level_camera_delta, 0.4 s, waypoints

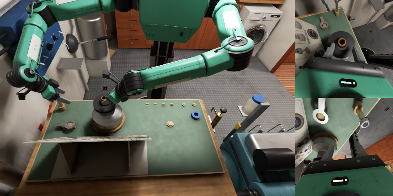R -368 618 518, 39 87 29, -60 0 80, 68. L -144 574 483, -58 76 29, 45 0 89, 59. Base. Camera 1685, 4 76 65, 100 -6 0

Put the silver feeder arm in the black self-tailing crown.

R501576414512507484500 L623510571501500499500 B500500500
